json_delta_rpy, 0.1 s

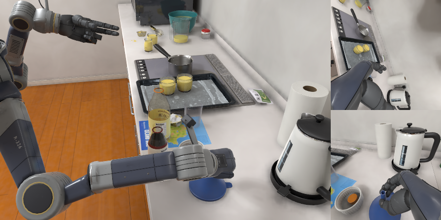R 414 -630 107, 41 45 -79, 74 -67 0, 9, tips 15 33 124, 25 56 126, 6 58 125, -10 40 59, -21 40 54. L 450 -222 414, 18 -98 -5, -90 -18 39, 96, tips 15 12 123, 24 -106 124, 6 -106 125, -10 -41 66, -22 -39 60. Camera -144 -864 678, 68 48 -55, 57 -82 -1

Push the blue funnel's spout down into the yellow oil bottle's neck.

{"right": {"position": {"x": 0.5, "y": -0.6, "z": 5.9}, "grip": 0.00, "ring": {"ring_x": 0.1, "ring_y": 0.9, "ring_z": -1.1}}, "left": {"grip": 0.88, "thumb": {"thumb_x": 0.0, "thumb_y": -9.2, "thumb_z": 0.6}, "index": {"index_x": 0.0, "index_y": 5.6, "index_z": 0.4}, "middle": {"middle_x": 0.0, "middle_y": 6.0, "middle_z": 0.0}}}
